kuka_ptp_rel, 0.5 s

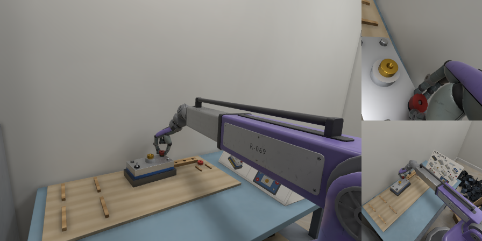R joints -3 87 247 30 -63 -55, 835 137 105, -1 0 -100, 65 76 0, 22, tips 15 28 121, 24 64 123, 6 66 122, -8 30 74, -17 31 66. Torso joints 709. Base. Camera -62 308 473, 94 -27 -23, -27 -96 4

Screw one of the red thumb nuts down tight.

PTP_REL {A1 -6.18, A2 -0.20, A3 -35.1, A4 -33.80, A5 10.69, A6 61.08}
GRIP(7.2)
SET_thumb({thumb_x -0.3, thumb_y 1.5, thumb_z 0.1})
SET_index({index_x -0.5, index_y -1.6, index_z -0.1})
SET_middle({middle_x 0.4, middle_y -1.2, middle_z 0.0})
SET_ring({ring_x 0.2, ring_y -1.2, ring_z -4.0})
SET_little({little_x 0.1, little_y -0.1, little_z -3.8})
